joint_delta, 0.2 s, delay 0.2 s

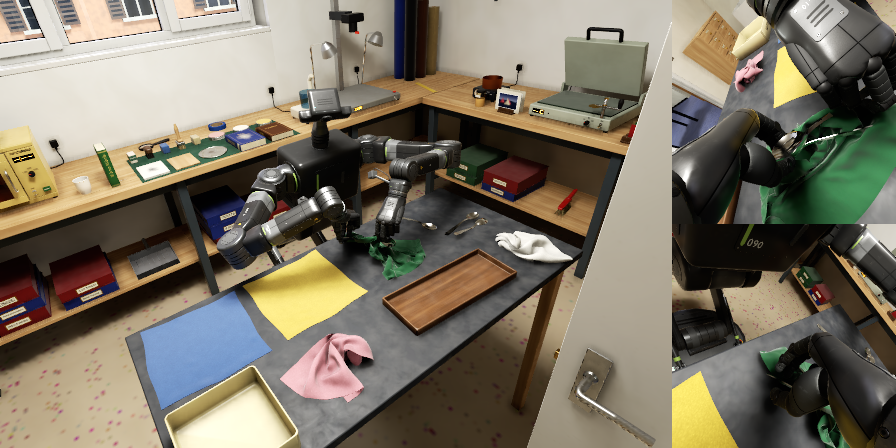R joints 87 50 -60 120 120 -86 -47, 343 -128 59, 0 0 -100, -48 88 0, 21, tips 15 29 124, 24 65 125, 6 65 125, -10 40 66, -21 39 60. L joints 105 26 -80 105 89 -65 14, 458 -42 77, 0 0 -100, -39 92 0, 2, tips 17 -39 123, 24 -58 125, 6 -53 125, -10 -42 56, -22 -41 51. Torso joints 176. Base. Camera 1252 -754 823, -70 46 -54, 59 80 -8

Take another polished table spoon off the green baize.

R497501499501497502498501t500500500i500500500m500500500r500500500l500500500 L500500500500501500500498t501484494i499507497m499509495r500500500l501501501 B500500500
